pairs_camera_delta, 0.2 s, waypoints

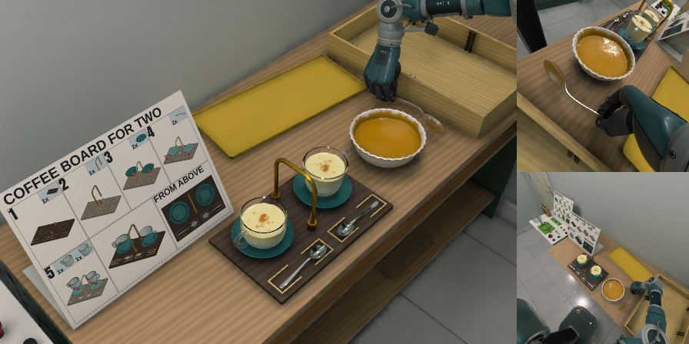R 341 -197 1627, 28 59 75, -54 75 -39, 0, tips 15 40 124, 21 53 125, 5 51 125, -12 45 119, -28 50 109. Base. Camera 1090, -1 -69 -72

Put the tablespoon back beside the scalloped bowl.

position x=+0 y=+1 z=+1 rotation rx=+0.1 ry=-0.1 rz=+0.0 thumb thumb_x=+0 thumb_y=+20 thumb_z=-8 index index_x=-1 index_y=-13 index_z=-5 middle middle_x=+0 middle_y=-6 middle_z=-3 ring ring_x=+1 ring_y=-1 ring_z=+0 | base forward=+0 left=+0 turn_left=+0.0
